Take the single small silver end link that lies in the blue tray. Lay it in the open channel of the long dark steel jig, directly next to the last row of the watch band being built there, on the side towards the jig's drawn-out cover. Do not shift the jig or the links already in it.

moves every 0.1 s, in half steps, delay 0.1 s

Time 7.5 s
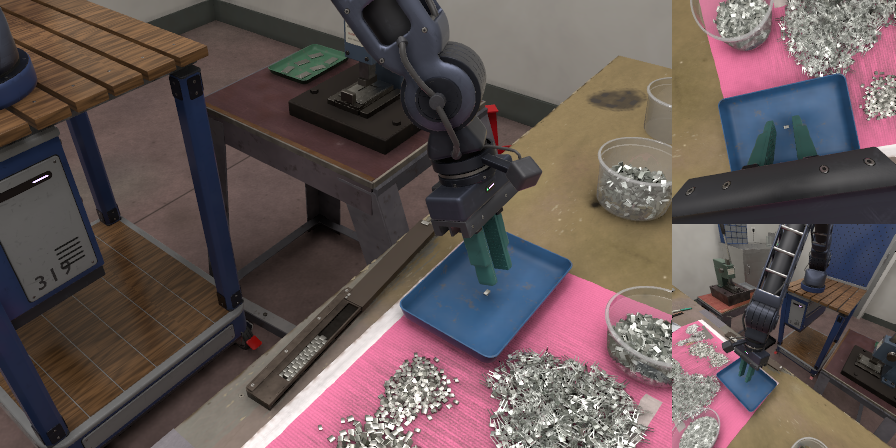C540 R543634384529592475435500424024e447492439

R500506500
hold
hold
R500500500
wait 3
R500508500
R500516500
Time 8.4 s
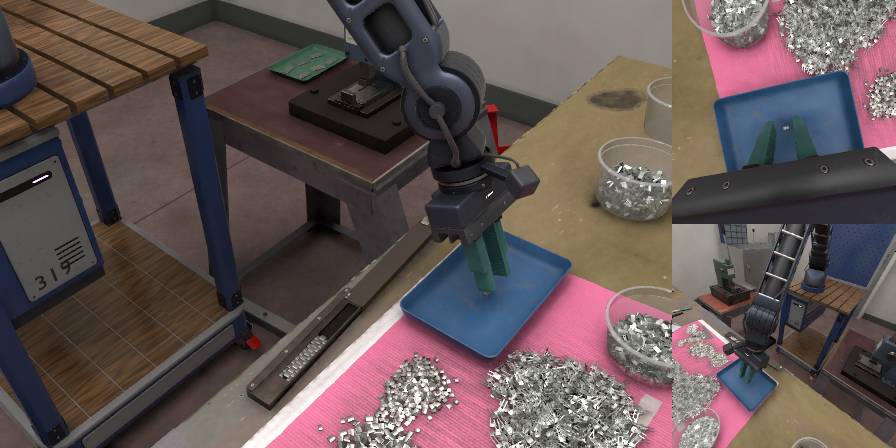C540 R543636383529592475435500424024e448492439

R500524500
R500524500
R500520500
R500516500
R500510500
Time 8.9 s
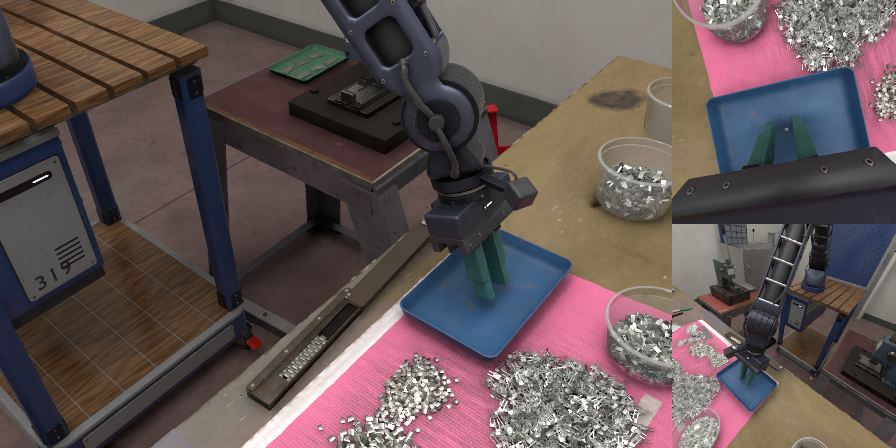C540 R543640383529592475435500424024e450495439

R500506500
hold
R500502500500500500484
hold
hold
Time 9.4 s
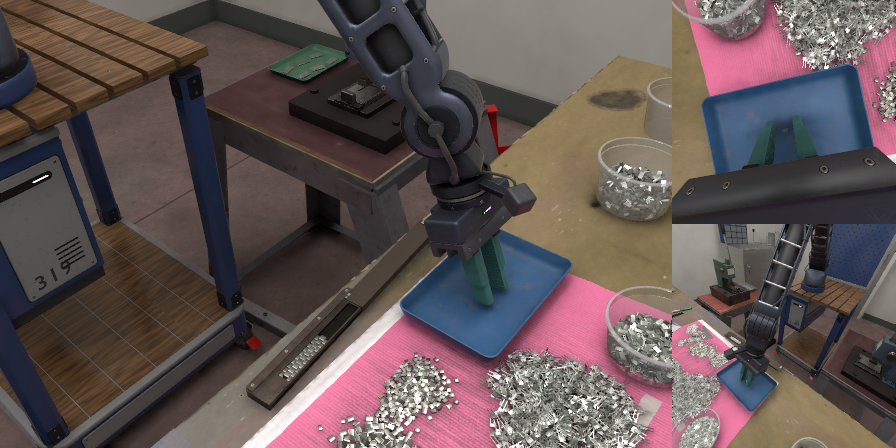C540 R543641383529592475435500424024e450496439

R500500500
hold
hold
R497486501
R492470498500498500500
